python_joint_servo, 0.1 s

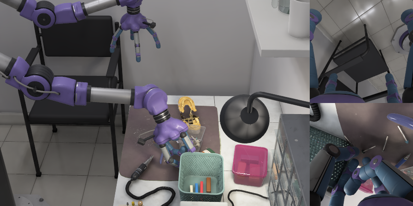R joints 48 8 34 -2 -69 -20, 824 -472 30, 37 -42 -83, 75 66 0, 15, tips 0 -19 179, -26 0 113, 1 16 178, -22 0 179. L joints 49 0 55 48 -131 138, 736 258 130, 0 0 -100, 0 -100 0, 195, tips 0 110 179, 110 0 179, 0 -110 179, -110 0 179. Camera 533 -1718 1186, 12 81 -57, 99 -16 -2
right.servo_j([0.846, 0.140, 0.591, -0.030, -1.205, -0.353])
right.gripper.move(0.015)
right.move_thumb(0.000, -0.019, 0.179)
right.move_index(-0.026, 0.000, 0.113)
right.move_middle(0.001, 0.016, 0.178)
right.move_ring(-0.022, 0.000, 0.179)
left.servo_j([0.850, 0.000, 0.963, 0.830, -2.283, 2.400])
left.gripper.move(0.195)
left.move_thumb(0.000, 0.110, 0.179)
left.move_index(0.110, 0.000, 0.179)
left.move_middle(0.000, -0.110, 0.179)
left.move_ring(-0.110, 0.000, 0.179)

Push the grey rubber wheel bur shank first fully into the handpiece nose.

right.servo_j([0.828, 0.129, 0.588, -0.149, -1.126, -0.314])
right.gripper.move(0.017)
right.move_middle(0.000, 0.017, 0.179)
